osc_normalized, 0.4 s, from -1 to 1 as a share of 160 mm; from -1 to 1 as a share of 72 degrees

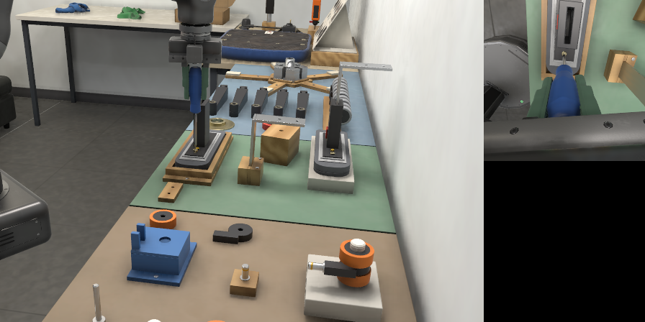R 539 -109 944, 0 0 -100, 71 -70 0, 27. Base. Camera -200 -957 1267, 67 63 -40, 70 -72 3

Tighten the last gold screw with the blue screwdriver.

[0.012, 0.003, 0.001, 0.003, -0.005, 0.680, 1.00, 0.000, 0.000, 0.000]
